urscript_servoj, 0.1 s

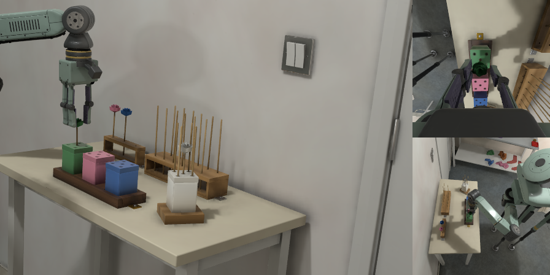R joints -84 106 65 125 63 99 43, 564 100 163, 3 -1 -100, 100 2 3, 38. Torso joints 617. Base. Camera -317 -1263 520, 68 69 -23, 72 -68 8
servoj([-1.4687, 1.8464, 1.1344, 2.1752, 1.1020, 1.7213, 0.7443])
rq_move(174)
set_torso([0.617])
set_base([0.000, 0.000, 0.0000])

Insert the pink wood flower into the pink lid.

servoj([-1.4650, 1.8633, 1.1060, 2.1504, 1.0749, 1.7428, 0.7491])
rq_move(165)
set_base([0.000, 0.000, 0.0001])
